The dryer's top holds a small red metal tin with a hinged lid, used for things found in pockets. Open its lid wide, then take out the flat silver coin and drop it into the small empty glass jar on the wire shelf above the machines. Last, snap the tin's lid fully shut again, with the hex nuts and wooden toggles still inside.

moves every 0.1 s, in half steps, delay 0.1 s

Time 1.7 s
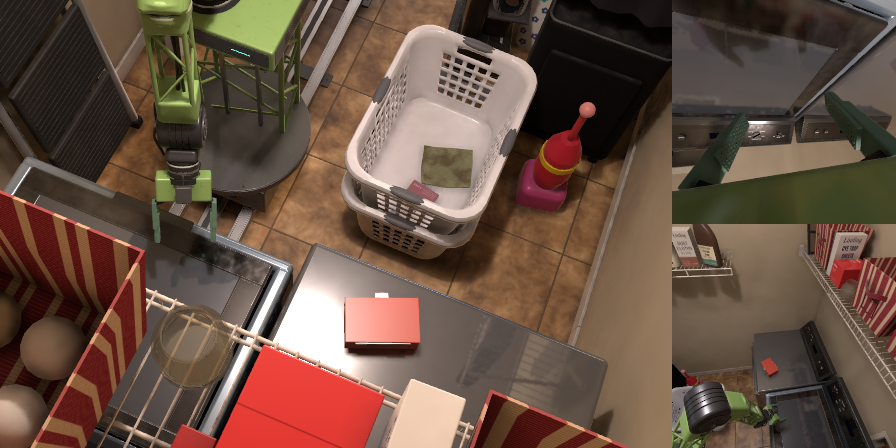C566 R443916426499577436599508508104e444758503

hold
B501500503
B504500510
B507500520
B511500531
B515499540
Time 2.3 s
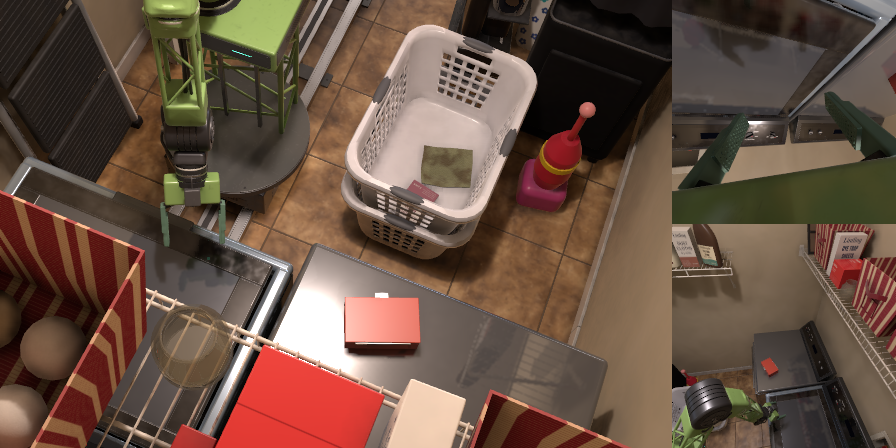C566 R450917424501577436599508512104e447758501

B518498549
B521498557
B524497565
B526495570
B528493575
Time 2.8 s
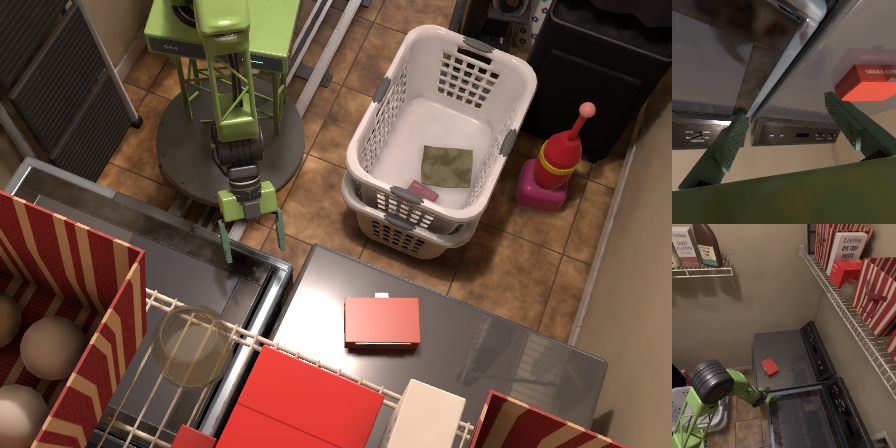C566 R485917418514577438595508532104e465758493

B530492579
B530490581
B529487582
B528485581
B527485580
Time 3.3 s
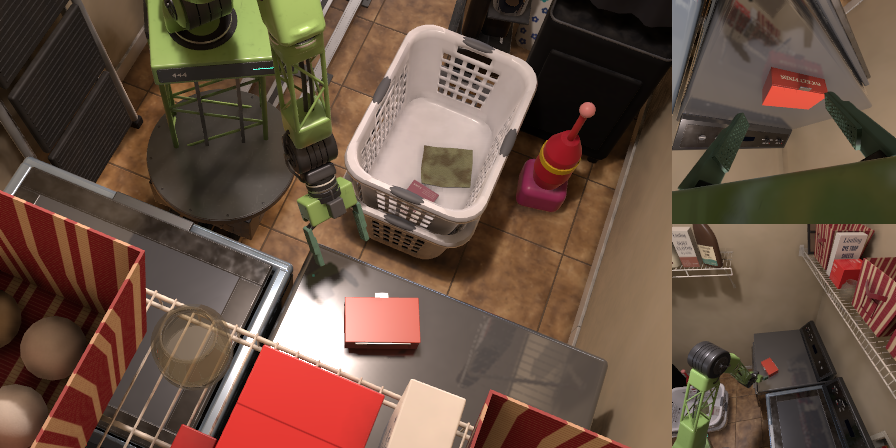C566 R536916423533577445579508560104e495758489

B525484577
B522483572
B519484567
B517485560
B513486553
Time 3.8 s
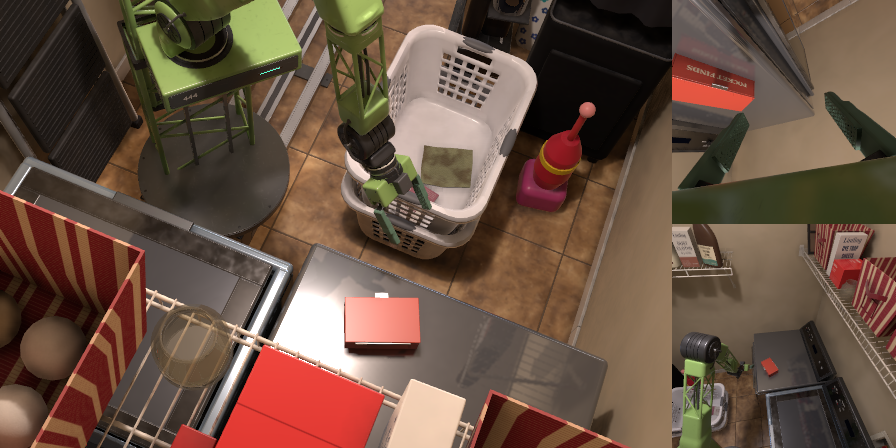C566 R567917439546577455563508578104e510758492

B510488544
B508491535
B505494525
B502497515
hold
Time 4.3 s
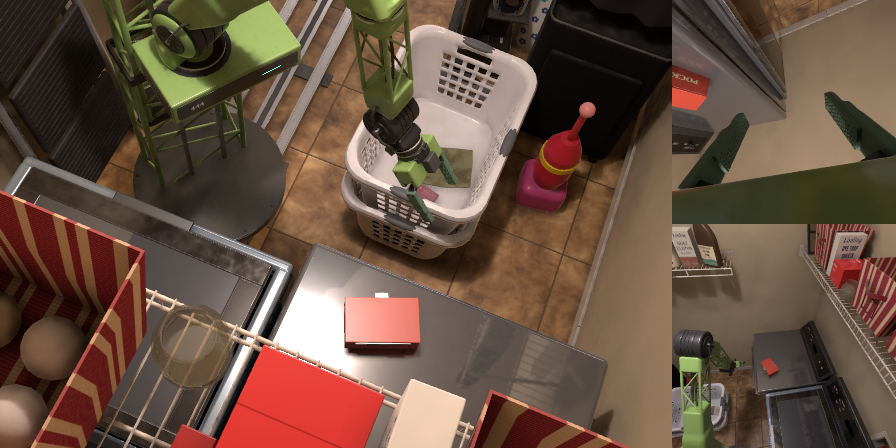C566 R582916453551577462551508586104e520758498

hold
hold
hold
hold
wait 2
R499504503501498502500
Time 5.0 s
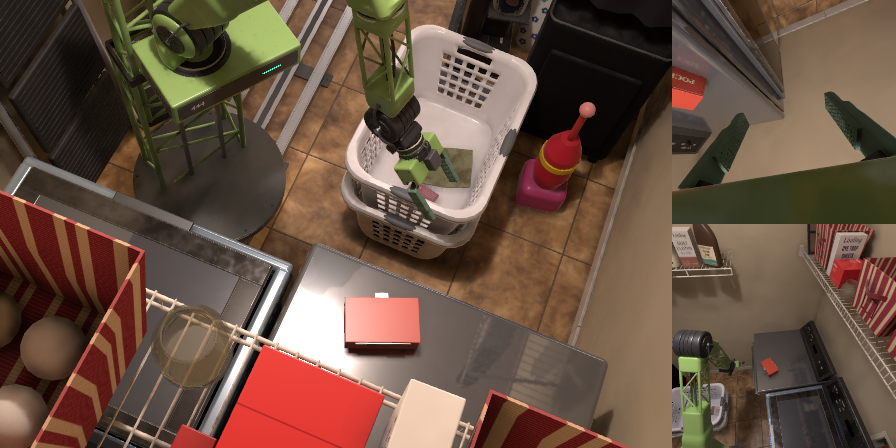C566 R582916453552577462551508586104e520758498

R497506507501494504500
R497508509499490506500
R496510512500488507500
R496514515501486509500
R494516516502484511500
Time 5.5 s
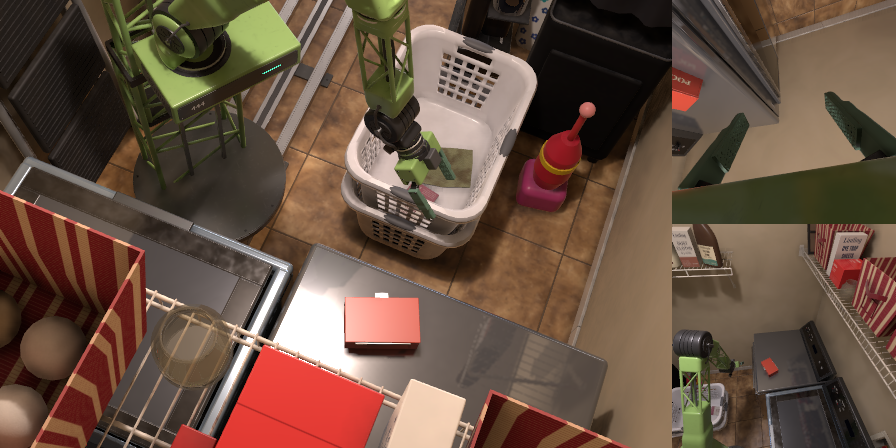C566 R581919456550580467543510590104e520759498

R492518520501482512500
R488522521500480514500
R484522523501478516500
R482524522501474516500
R479524522501472519500
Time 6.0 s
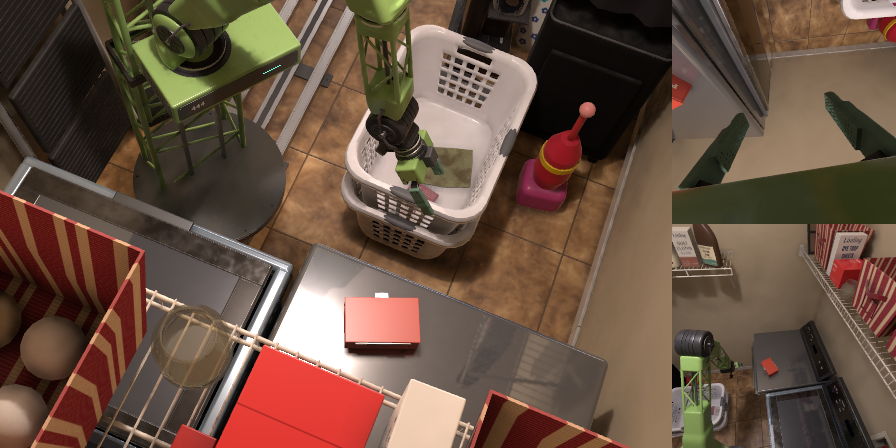C566 R578924461546586476525514596104e521759497

R476526521499470520500
R470526520498468521500
R464526518499468523500
R461526514497466524500
R459524511495464525500
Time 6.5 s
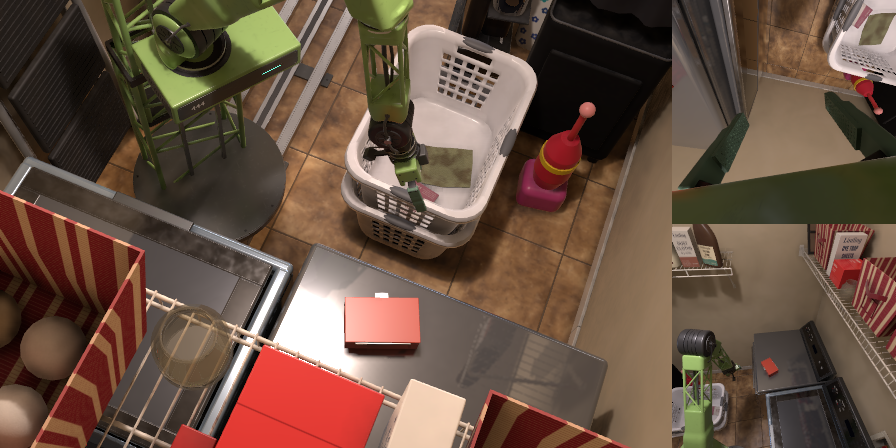C566 R570931466534593486494517598104e522761495

R456524506494464526500
R454522500494464526500
R453520496493462529500
R452518490492460527500
R451516482490460528500
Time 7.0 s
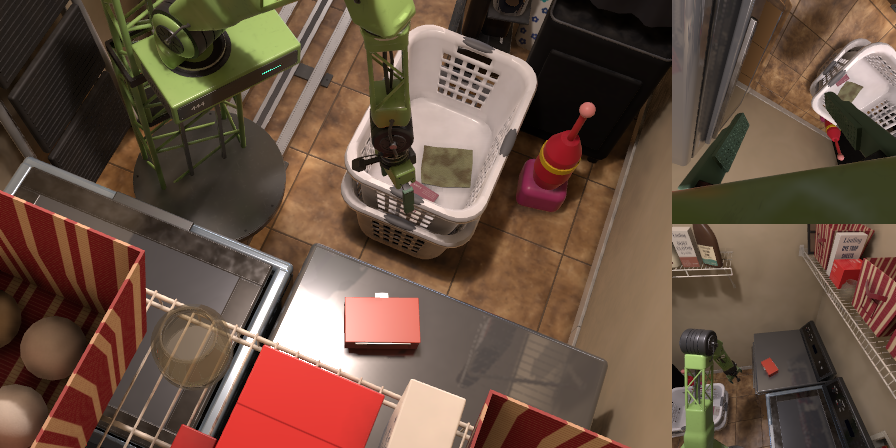C566 R557937466512599489452515587104e524763492

R450512476488460528500
R456508472487460526500
R459504465487460526500
R463502460485460525500
R468500457485462525500
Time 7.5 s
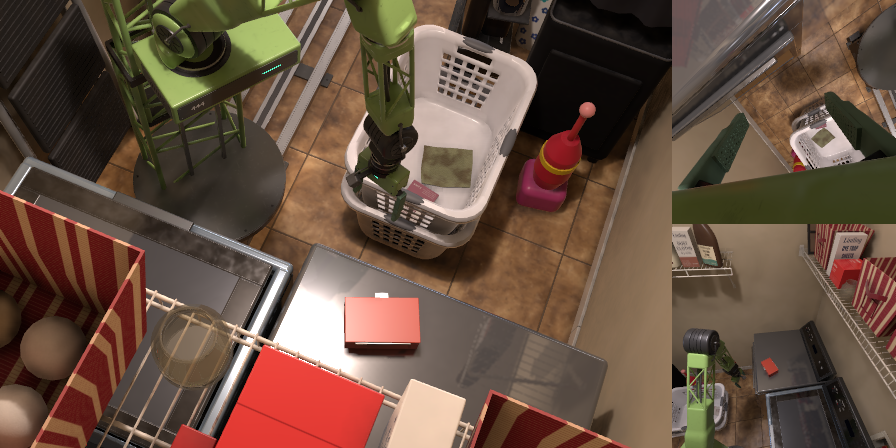C566 R545939458494598479421508561104e526766489

R471496454483462524500
R479494452482462522500
R486492451483462521500
R490490451482464520500
R495488450481464518500
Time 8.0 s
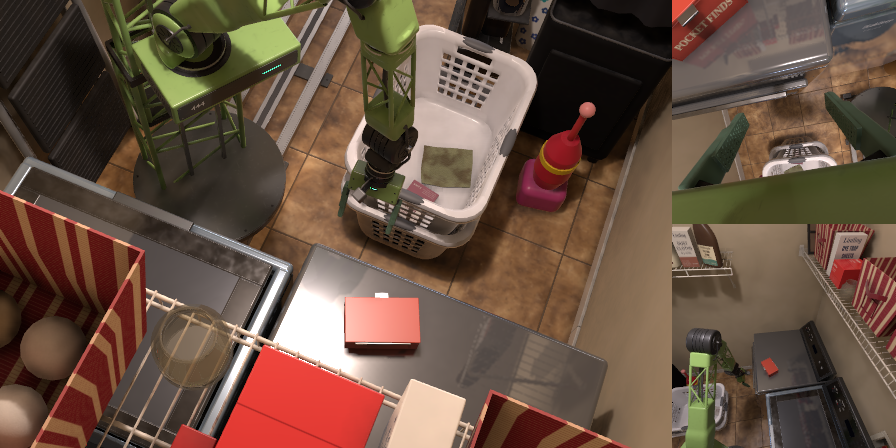C566 R540938446486592463405498532104e527767488

R500486451483466517500
R506486452483468517500
R509486457483470514500
R512484460484472511500
R515484463484472511500
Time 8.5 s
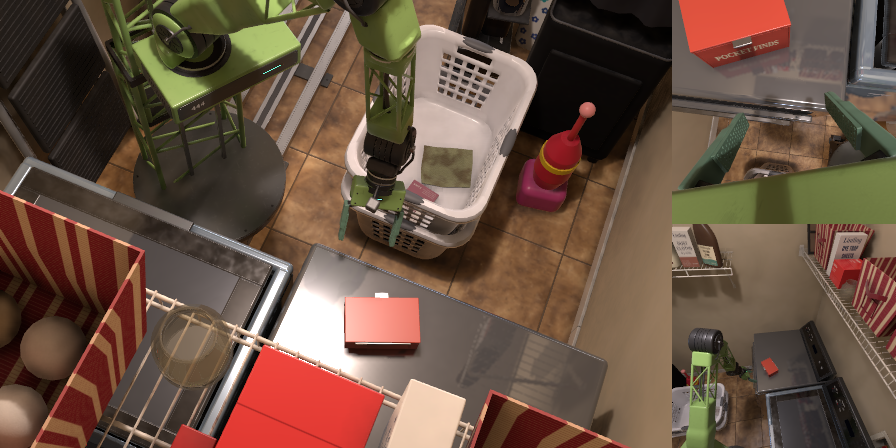C566 R541933433488581443401486501104e528770485

R518486466485474510500
R518486470486476507500
R516486474487480506500
R516488477487482506500
R516490481489484505500
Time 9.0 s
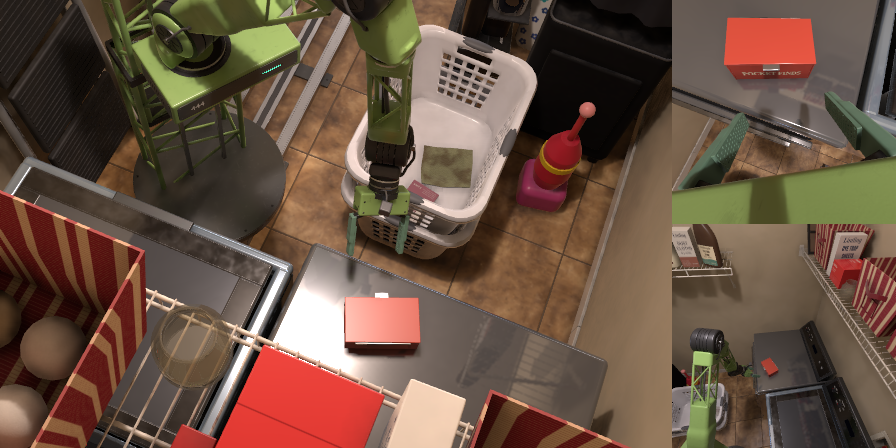C566 R546930425495573432404477483104e530771484

R514490485491486504500
R513492486492488503500
R510494490494492502500
R505496494497494502500
R503498498498496501500
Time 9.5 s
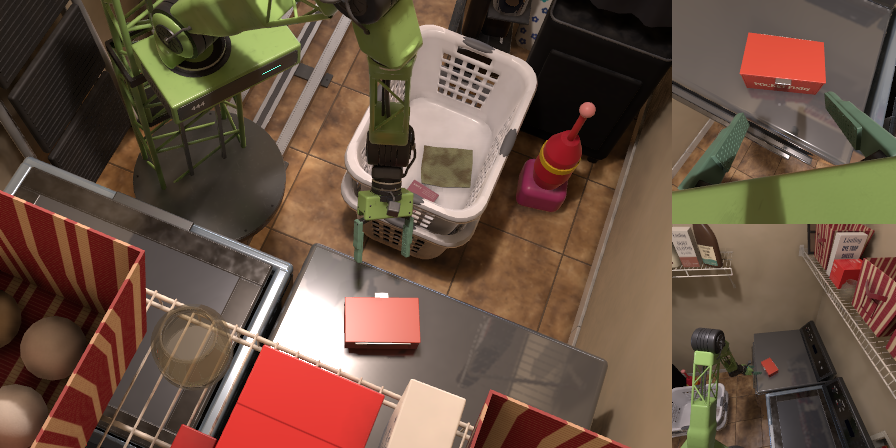C566 R549928422499569427407473476104e530772483

hold
R502500499
hold
hold
R499514488497500499460
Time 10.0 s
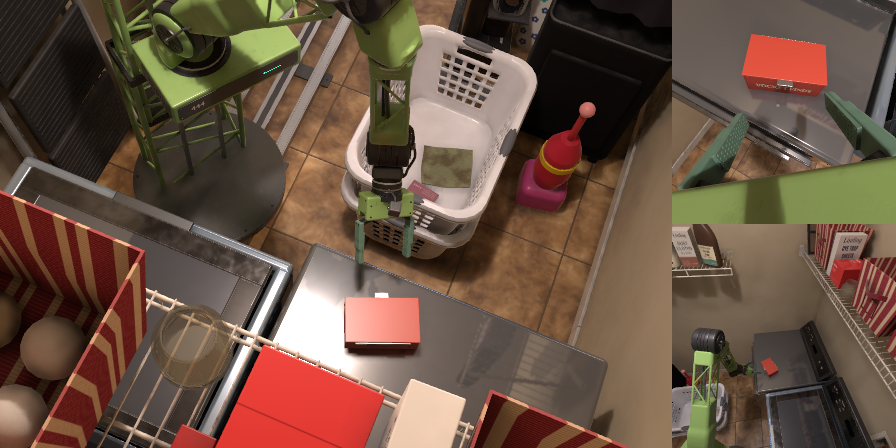C566 R549928422500568427407473475104e530772483

R501528477497500499460
R502538472497500499460
R502534472494500499460
R501534473494500499460
R502534472496500501460
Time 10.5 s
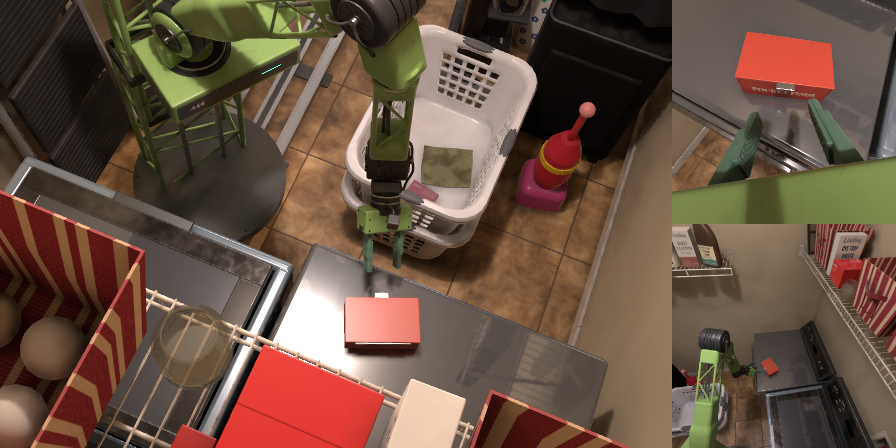C566 R550937415500565424407472476045e535781475

R500532471496500501460
R502534472494500499469
R502536472
R503534473497500499500
R501526473496500501500
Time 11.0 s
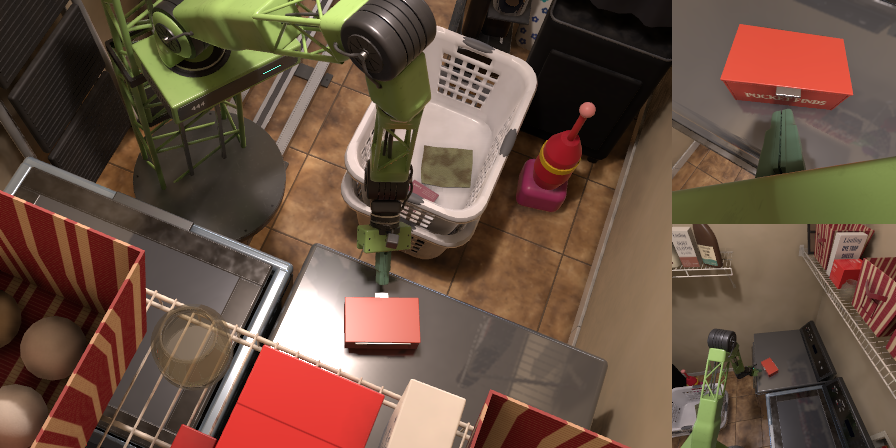C566 R550946407500563422407472477000e539791466

R500516476
R499508477
R500502478
R501500487
R502494496
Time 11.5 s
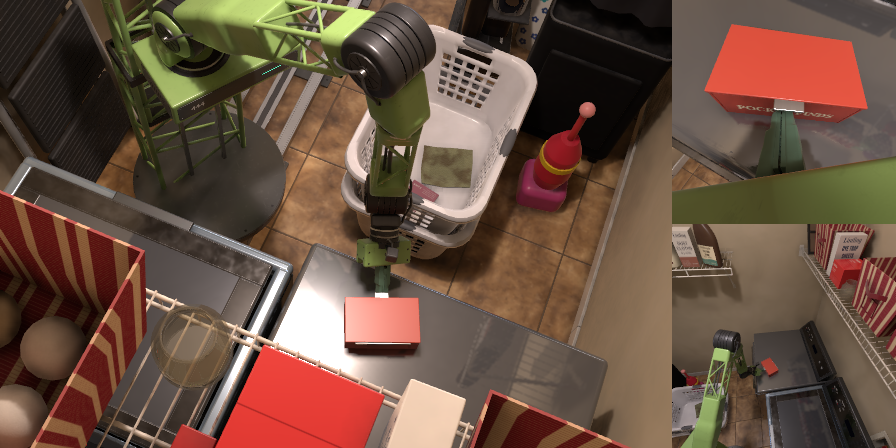C566 R550948401500562421407471477000e539794462

R501470497
R499448496
R498452497
R501476497
R502494496
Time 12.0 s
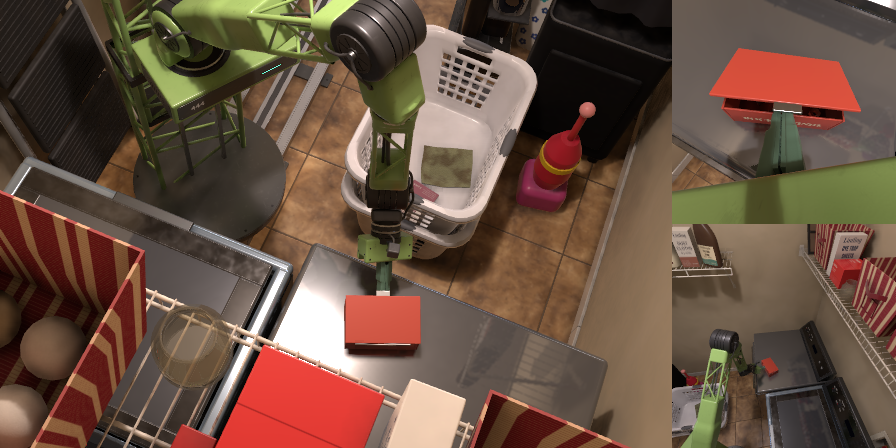C566 R550939401500562421407471477000e534787465

hold
hold
hold
R499476488502506499500
R499452477504514499500
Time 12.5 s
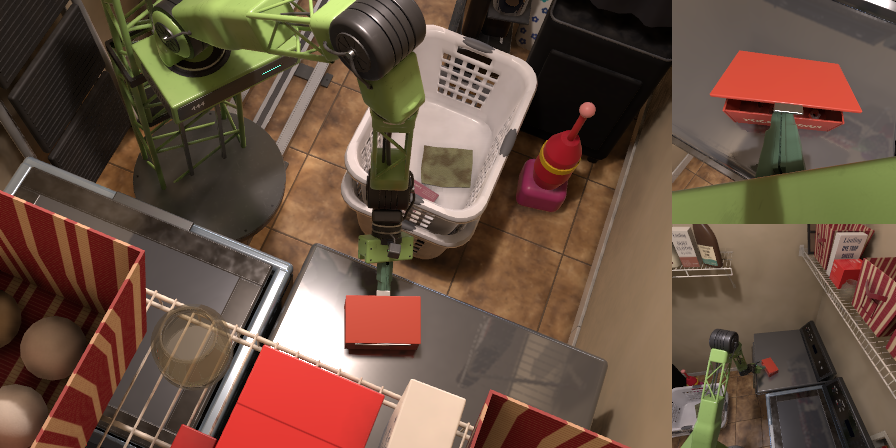C566 R550937399499562421407471479000e533785466

R497444463513520498500
R499454457523520499500
R500464454527518496500
R502474460525516497500
R500482461522514497500
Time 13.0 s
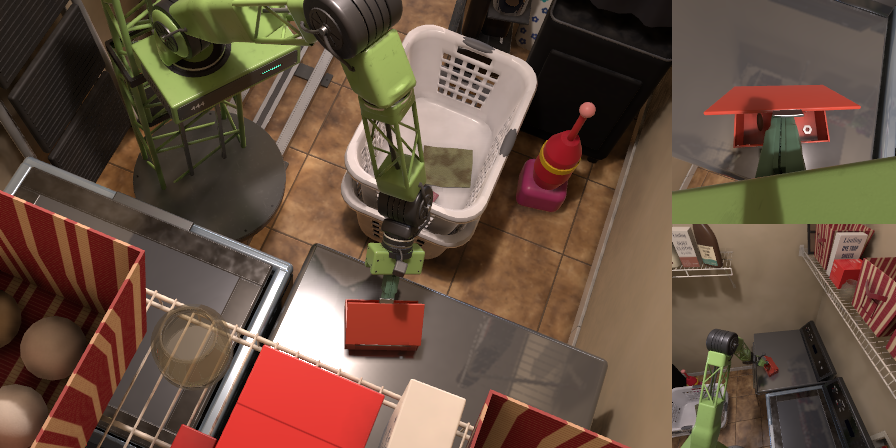C566 R550926390489574433404476489000e523776469

R498484458521514495500
R494482453520514494500
R496488445518512495500
R500496437519506496500
R503506434518502495500
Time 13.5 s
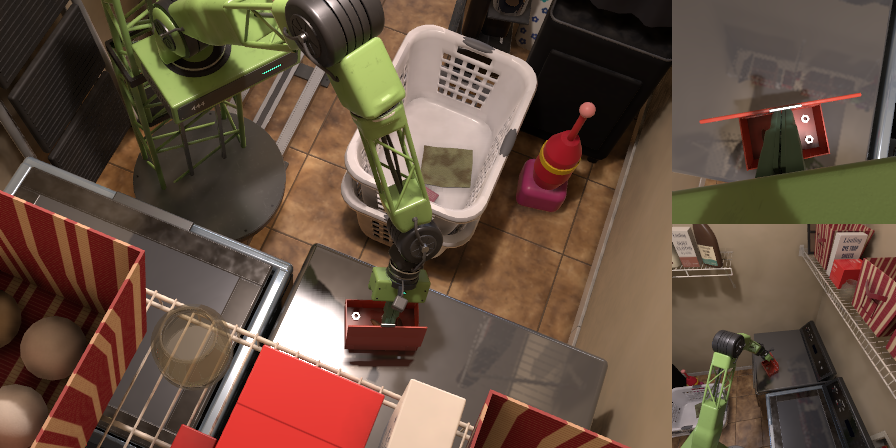C566 R549922377485585450402481497000e515775463

R504516439517500496500
R503518462517496496510
R502514496517492496508
R501508523519486496511
R501508536525482497500
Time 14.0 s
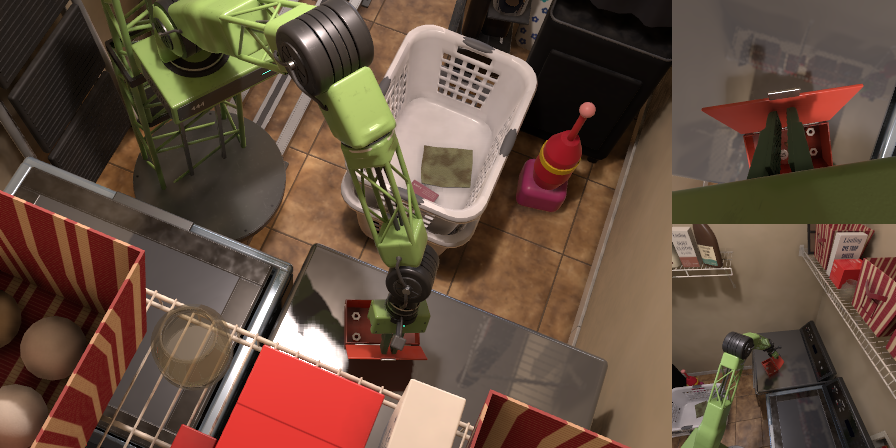C566 R550926369491594466402486489007e511780454

R500512539528482498515
R500512542528482495500
R501510543528480495509
R498508540528480495500
R499508534525484497504
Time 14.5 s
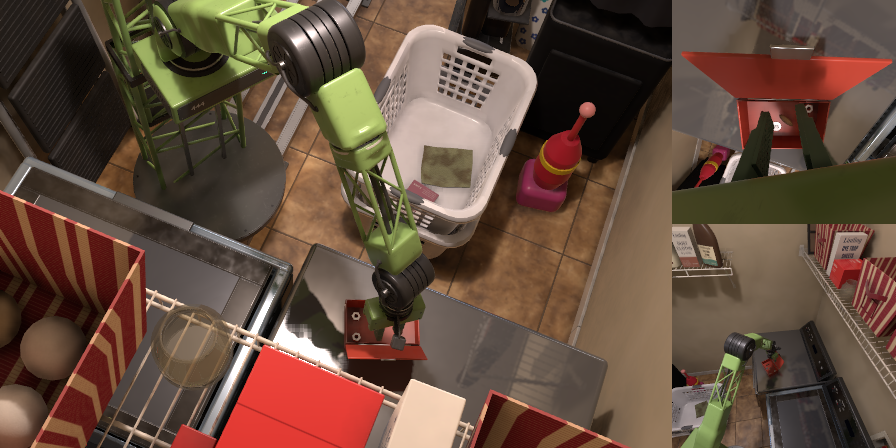C566 R550928379498599487404494471030e508780452

R501506526518488497500
R503502518512492499500
R500502510507496500500
R499502506504498499500
hold
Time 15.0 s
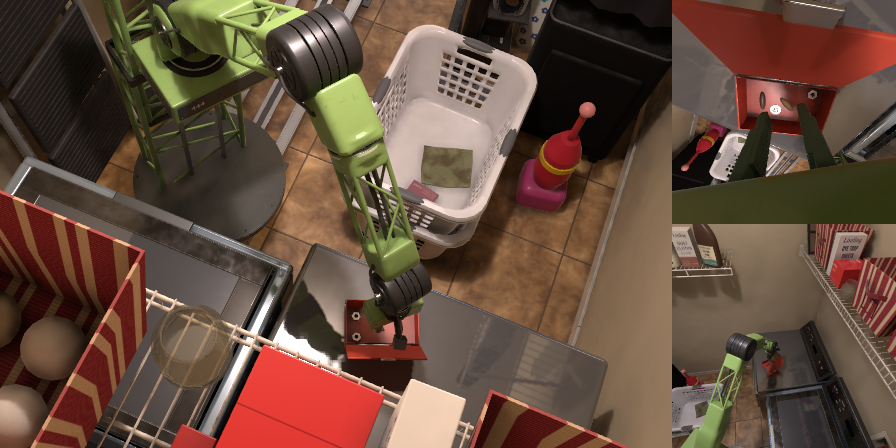C566 R550930384500600499407500463033e508781450

hold
hold
R502506506500510500500
R503514515500520500496
R506520523500530500500
R505524525500534500494
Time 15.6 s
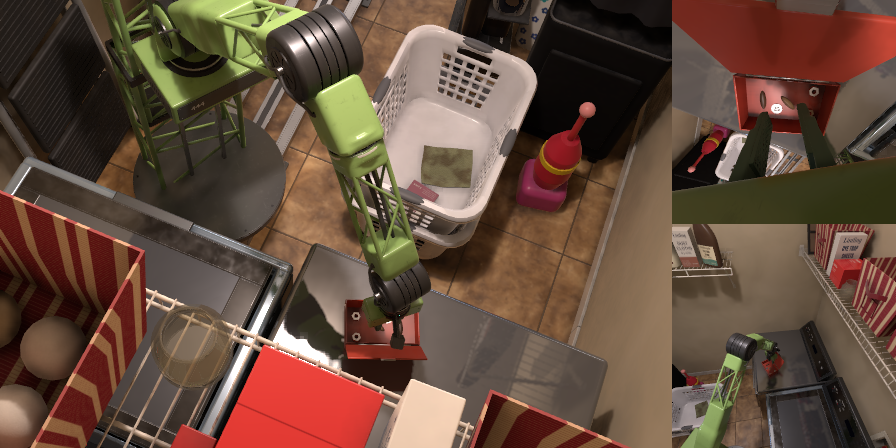C566 R550931385500600499405500469031e508781450

R505524525500536500500
R505524525500536500497
R507526527500536500500
R507528527500536500500
R505540521502528499500
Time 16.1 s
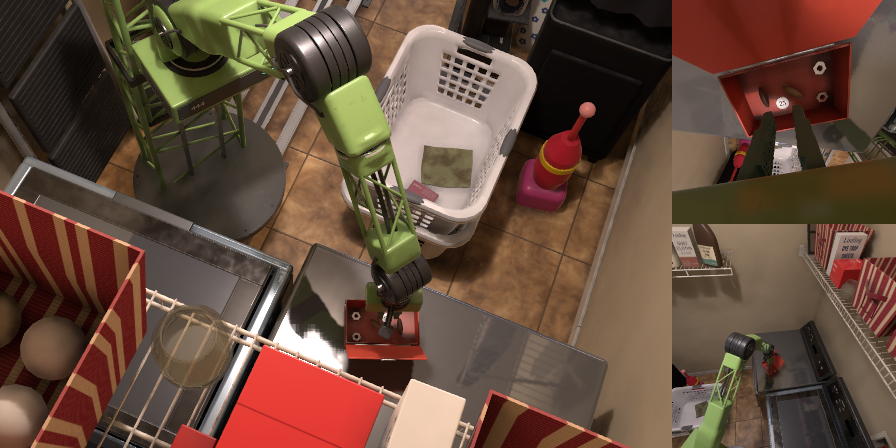C566 R552938393500600499400500505022e512783451

R502550513502520499500
R502554506
R501548502500502500497
R500540500
R499530498
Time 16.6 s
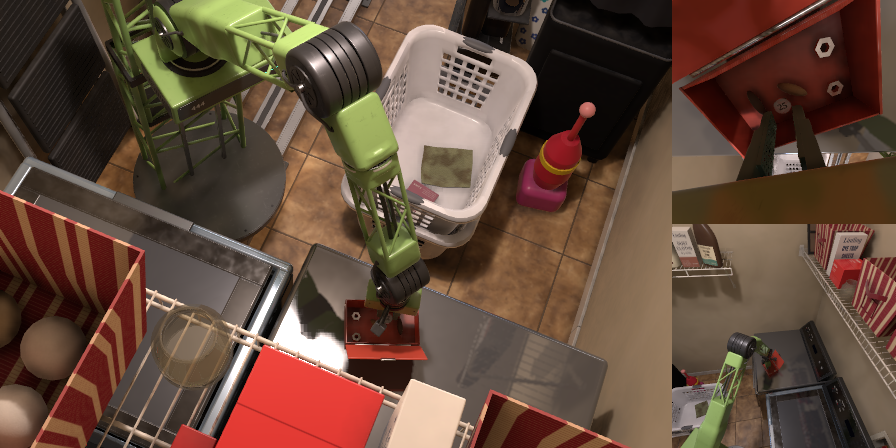C566 R553949396500600500402500518021e516789447

R500514500
R500504500500500500514
hold
hold
hold
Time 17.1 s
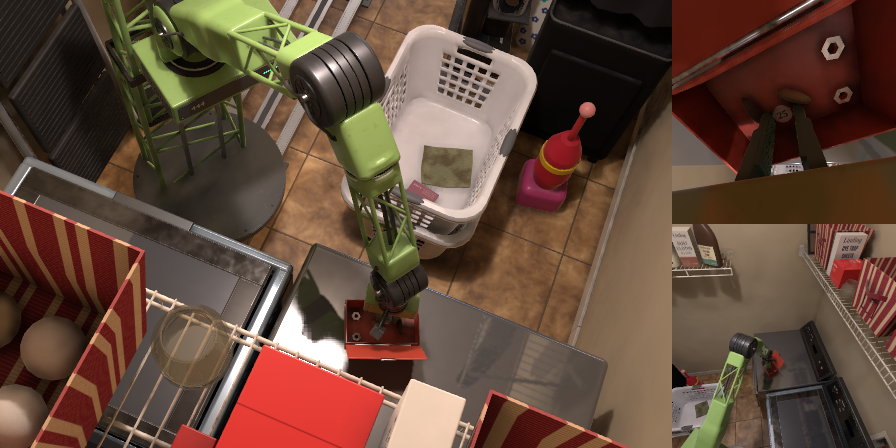C566 R553954396500600500402500517034e517792445

hold
R500508500
R498514501
hold
R500508500
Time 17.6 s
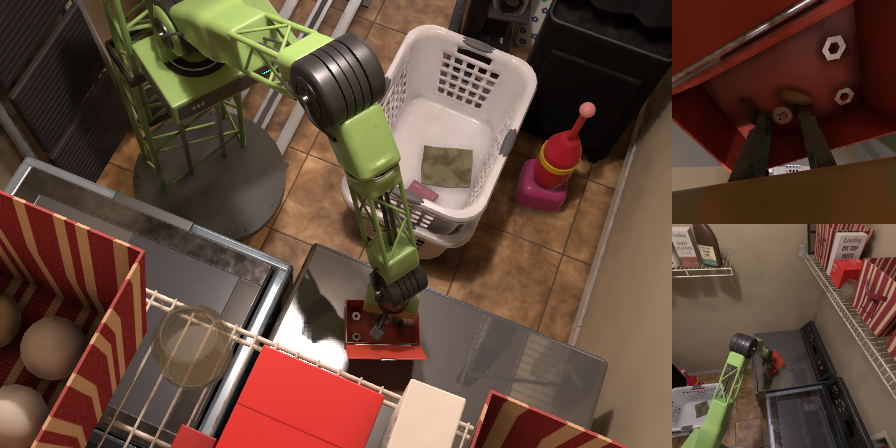C566 R553954396500600500402500517033e518793445

R500508500500500500490
R500508500500500500490
R500508500500500500469
hold
hold
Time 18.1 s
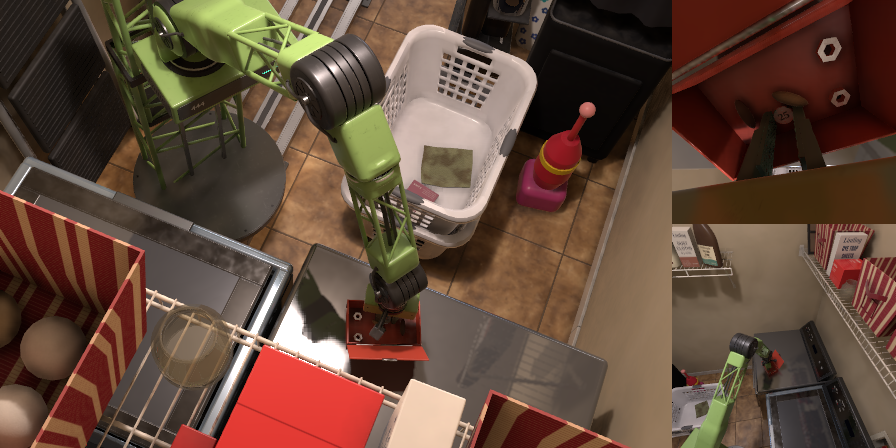C566 R553955396500600500402500517022e518793445

hold
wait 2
R501500502
R501490502e502490499
R500474500e502474499
R500458500e500460500
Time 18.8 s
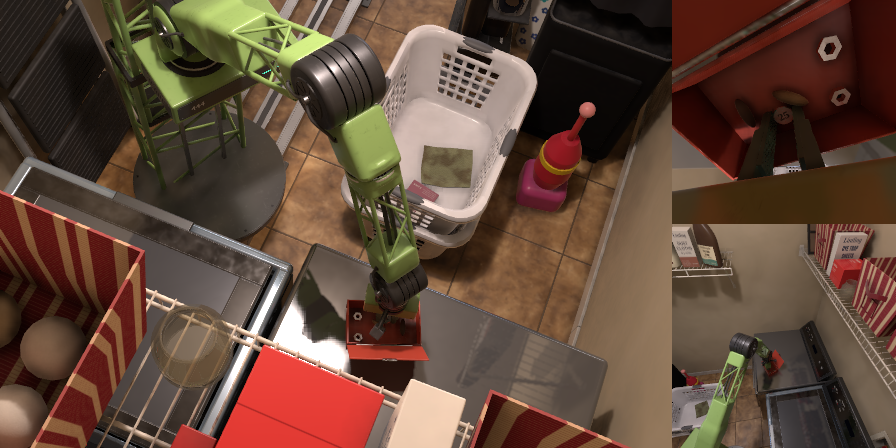C566 R553953396500600500402500517021e518790445

R500450500e498452504
R500450500e498452504
R500454500e500456500
R500458500e500458500
R500462500e502460499
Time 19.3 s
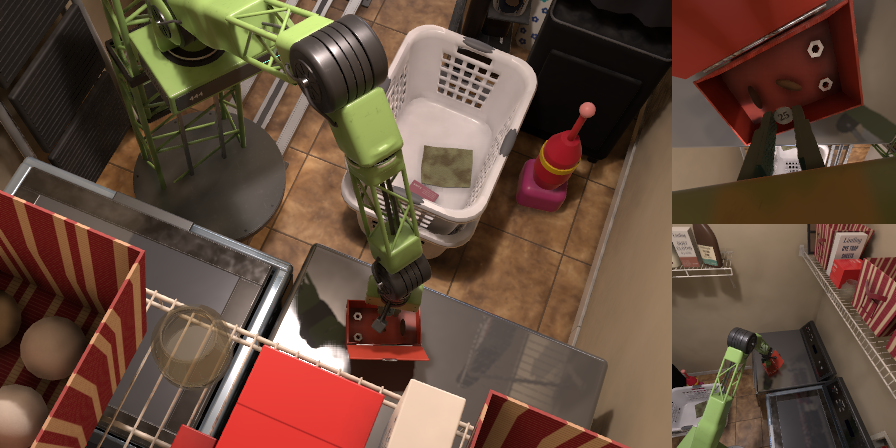C566 R553942396500600500402500517021e517780446

R500460500e502460499
R502458499e500458500
R500458500e500458500
R500458500e500458500
R500462500e502460499
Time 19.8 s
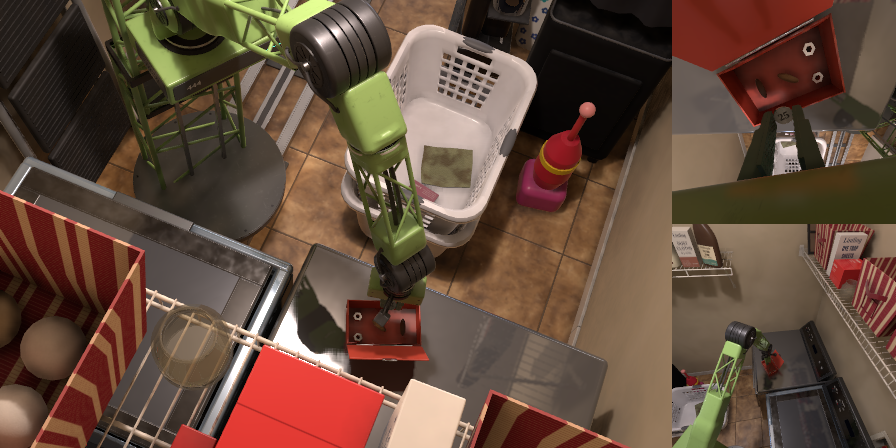C566 R553930396500600500402500517021e517769446

R500470500e504466495
R500484500e504480495
hold
hold
hold
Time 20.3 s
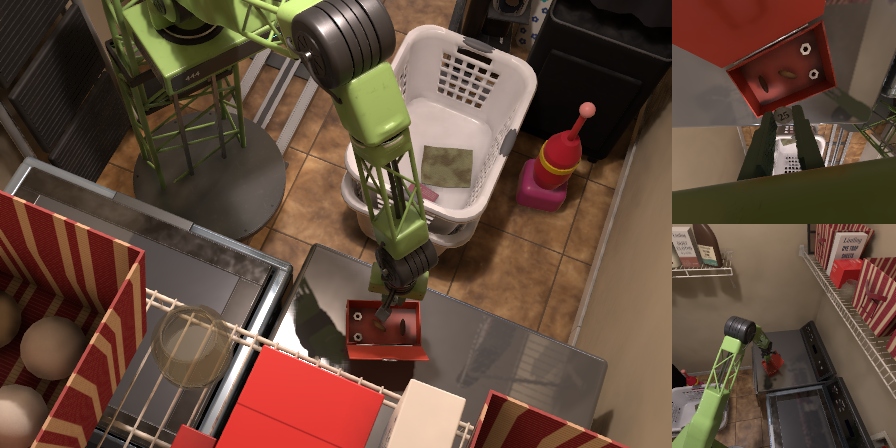C566 R553925396500600500402500517021e518762445

hold
R499494498498502501500
R493472493492502503500
R485444489485502503500
R480414485479504505500
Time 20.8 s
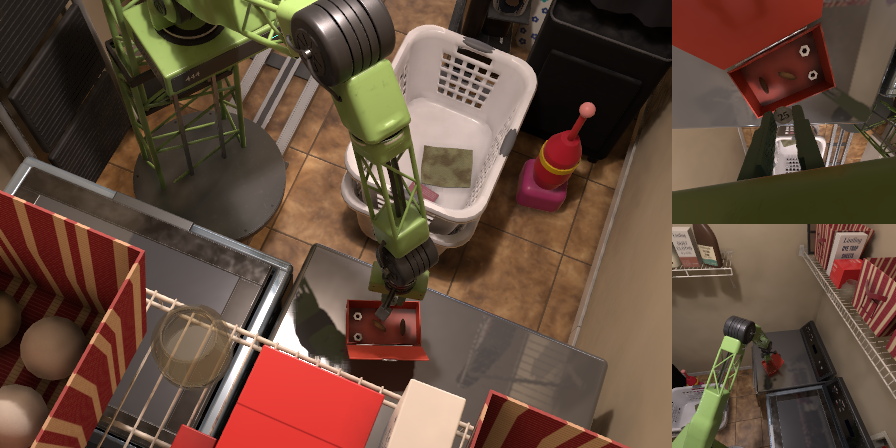C566 R552922395499600498402500518021e517760446

R476398480473506507500
R474390477473506507500
R474388477473506507500
R474388477475506505500
R475390478477506506500
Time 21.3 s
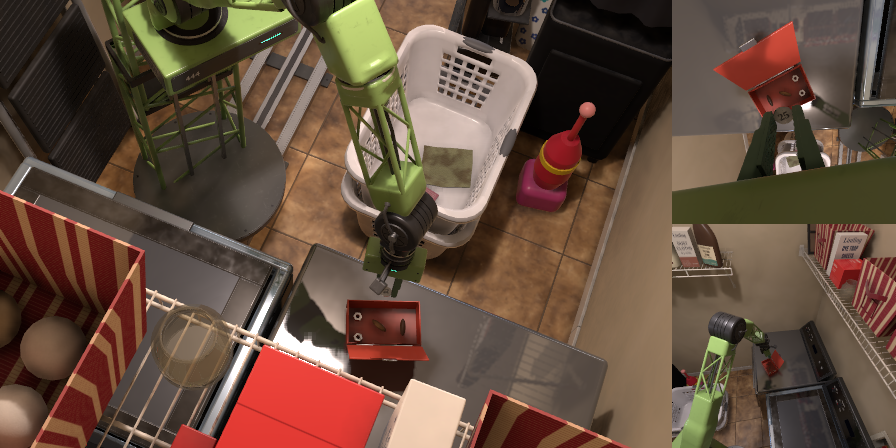C566 R545893389493596473403500523021e507738464

R472390478480506506500
R471390476482506505500
R472390478483506504500
R471390479486506505500
R472392478489506505500
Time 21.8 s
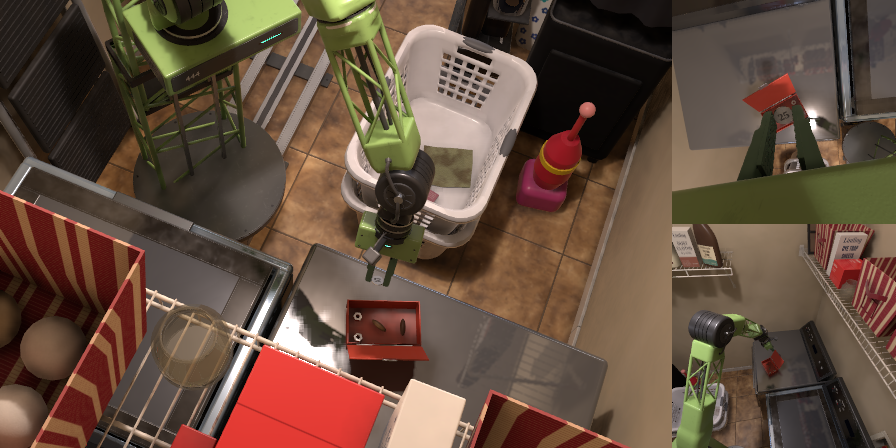C566 R538866384488590459404500528021e498727476

R472392478491506504500
R472392478492506503500
R472392478492504503500
R471392476494506502500
R471394476494506502500
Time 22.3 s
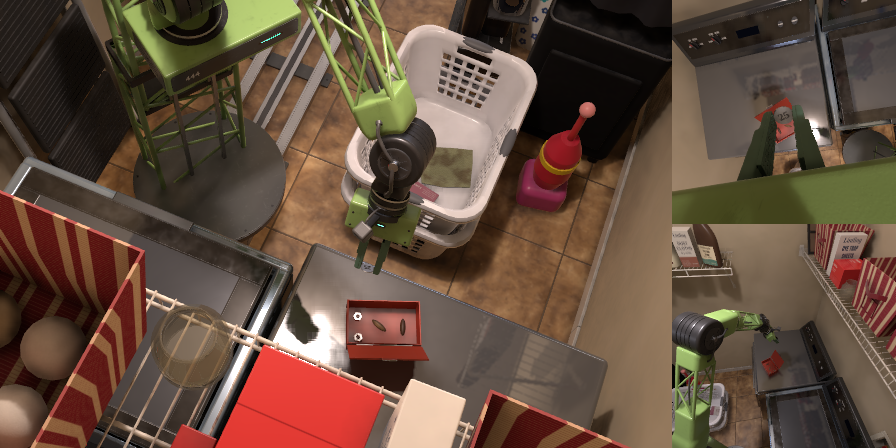C566 R530834378483586452406500533021e485716489

R472392478494506502500
R474392479492506503500
R472392478492506503500
R471394476495506503500
R471394476495506503500
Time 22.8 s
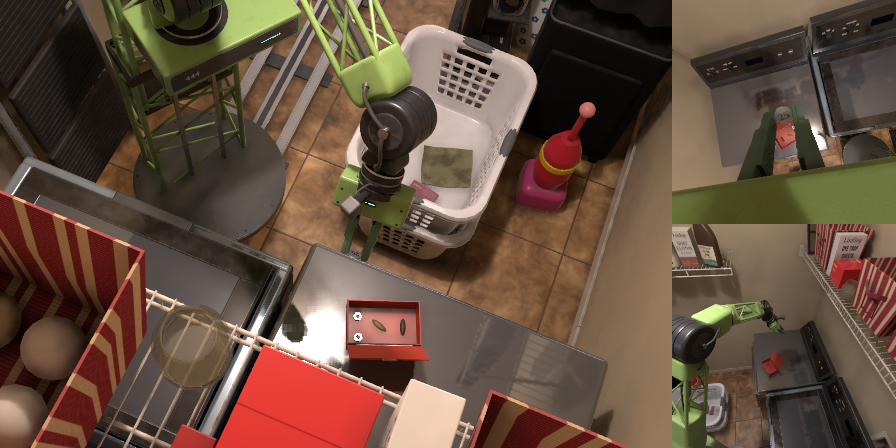C566 R523805372478583449408500539021e477711496

R471394476492506503500
R470392474491506504500
R468392471491506504500
R467394467489506505500
R467396467487504506500
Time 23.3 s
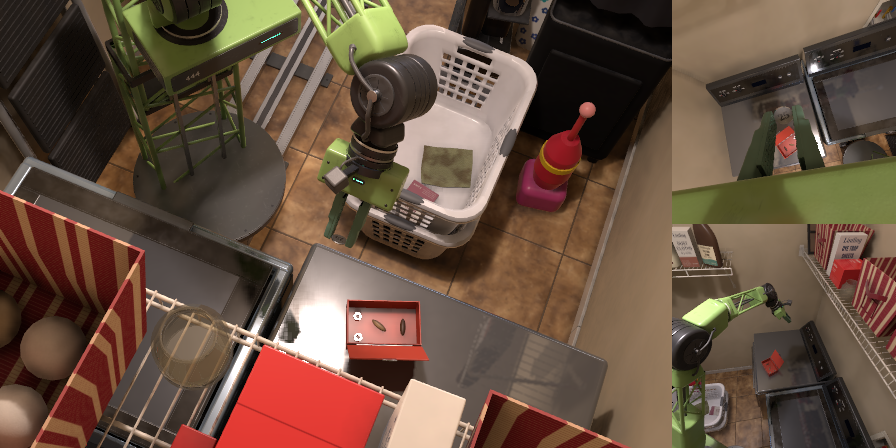C566 R514776365473579445410500544021e473709498

R466396465486504507500
R467394462486506507500
R466396458484506509500
R465398456482506510500
R463396457481506511500
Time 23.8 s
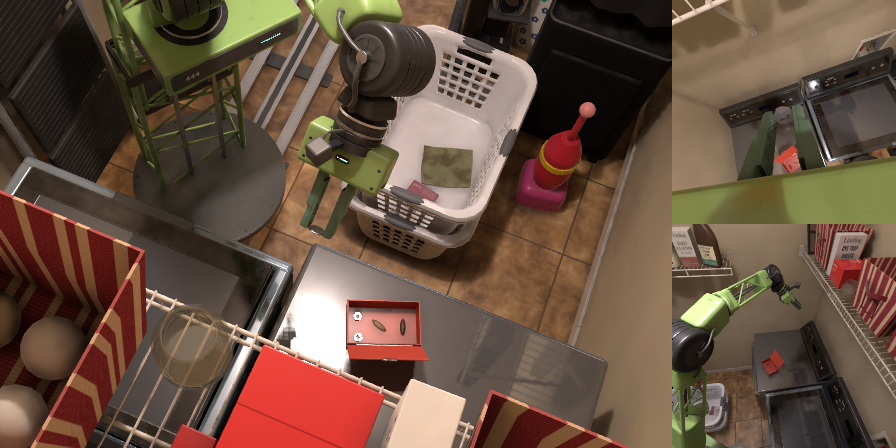C566 R506751356466571438412500547021e472709497

R464396455481506511500
R463398453481504511500
R461398451481504511500
R463398453479506512500
R467404455481506511500
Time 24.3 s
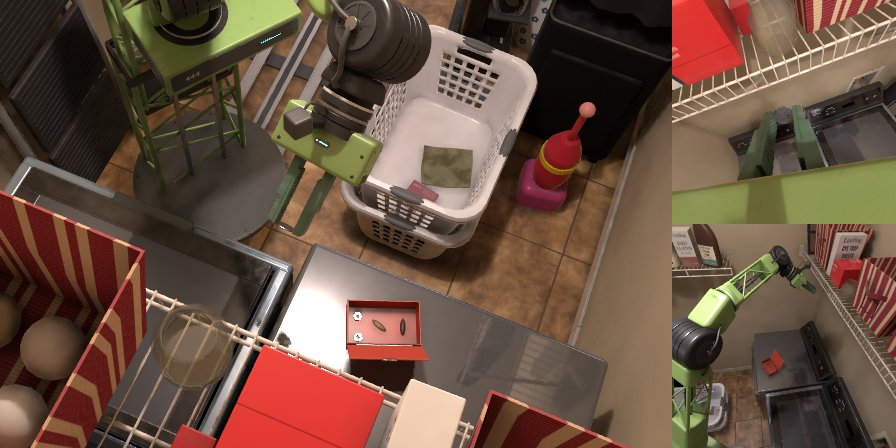C566 R495720344457555429415500552021e473713488

R475424464484504509500
R480444475488502508500
R490466485492502506500
R496482491
R498494494498500501500
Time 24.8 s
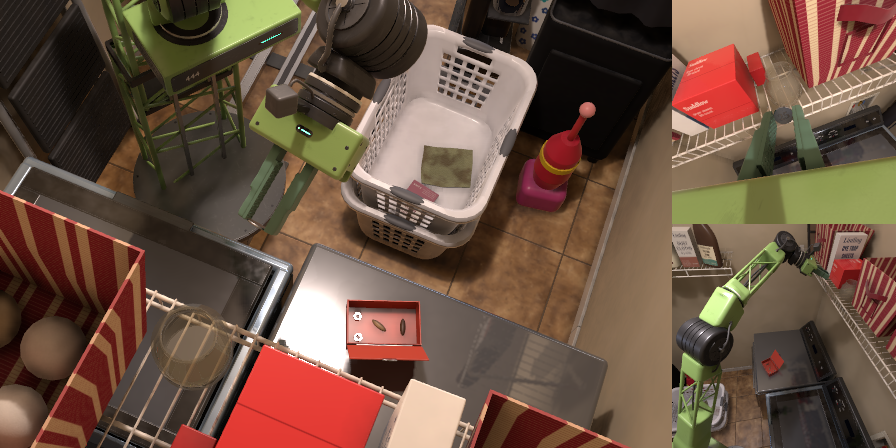C566 R489704337451544425416500555021e474716482

hold
hold
hold
R487502477
R473504453
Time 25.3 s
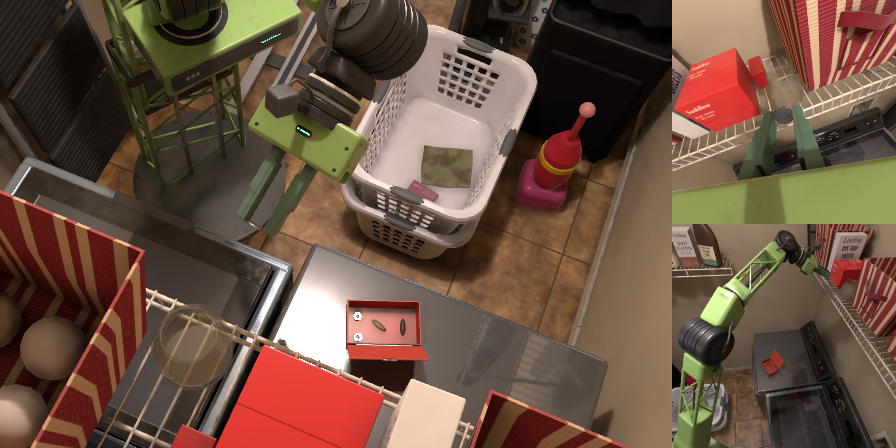C566 R489703336451544425416500554021e474716482

R459508431
R455506424
R457504427
R461506432
R469506448
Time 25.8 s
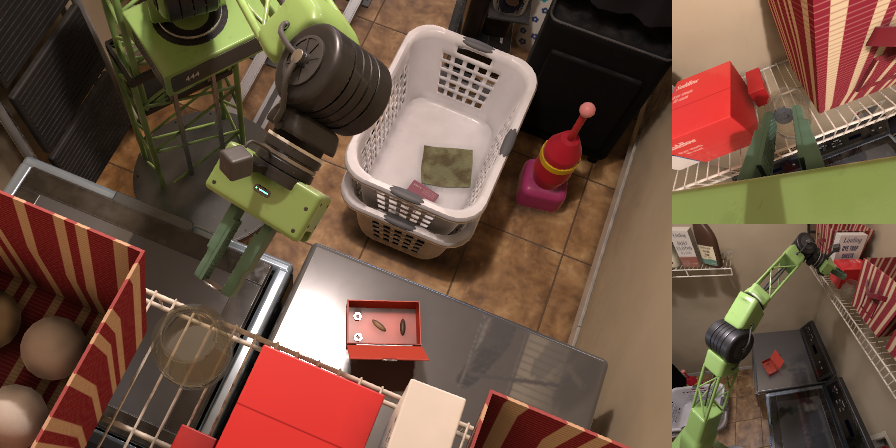C566 R478705318451544425416500555021e473725466

R476506461
R481506469
R482510471
R489508481
hold
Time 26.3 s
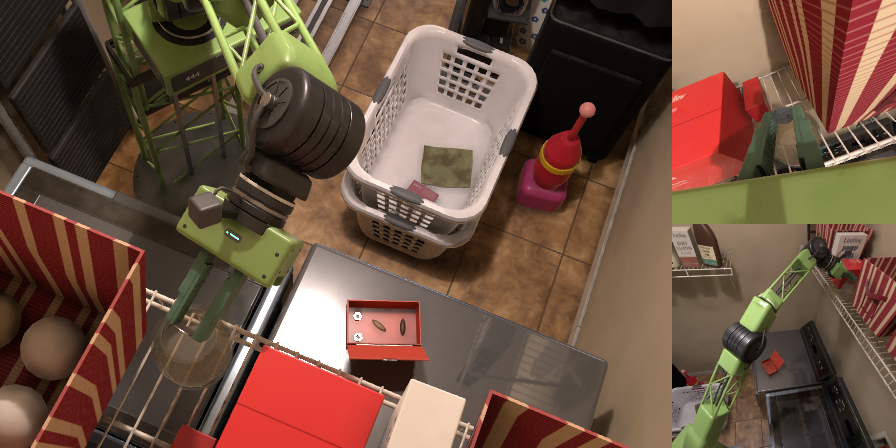C566 R472708308451544425416500555021e472733453

hold
hold
hold
hold
R500500500500500500513
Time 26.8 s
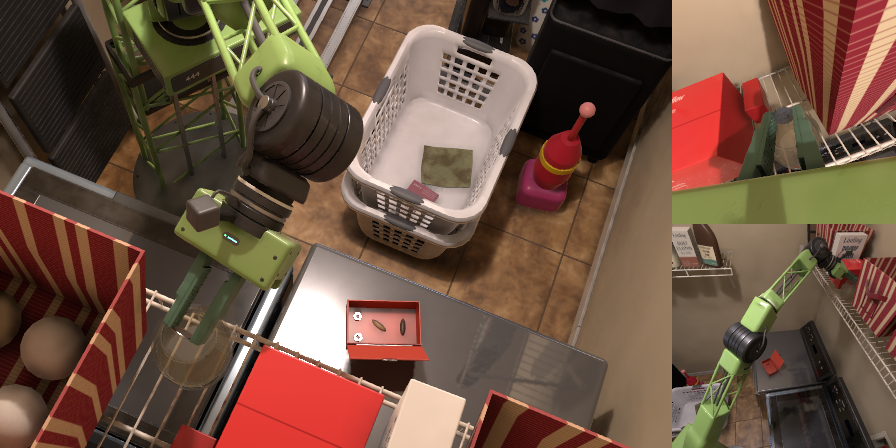C566 R472707308451544425416500555021e472733453

R500500500
hold
hold
R508498512
R519494531
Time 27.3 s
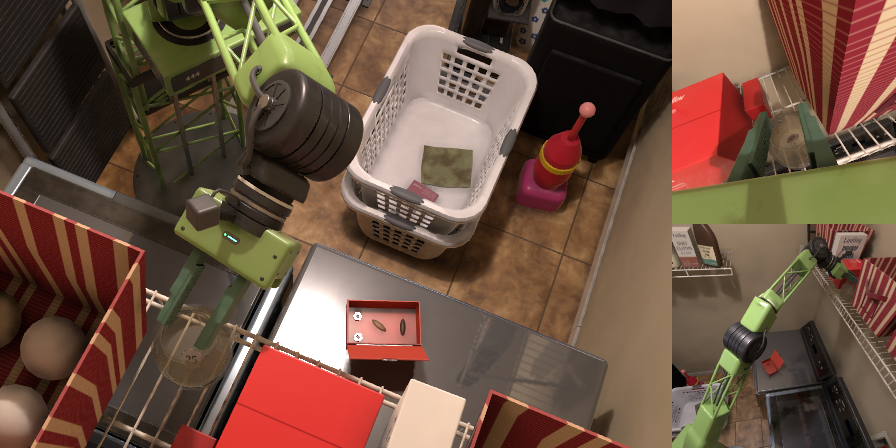C566 R472707308451544425416500555035e472733453

R534488557
R546488577
R552494583
R551498581
R542500568
